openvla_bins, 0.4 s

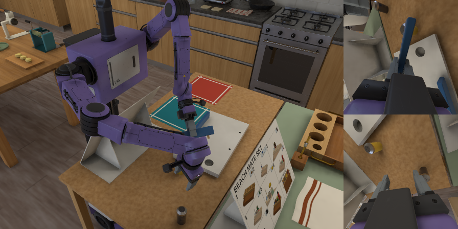R 45 237 970, -15 63 76, 54 69 -47, 66. L 92 88 1166, 21 97 -9, -22 14 97, 18. Base. Camera 1724, 0 -79 -61

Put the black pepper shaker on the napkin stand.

124 165 100 102 126 99 179 128 128 128 128 128 128 0 128 128 128
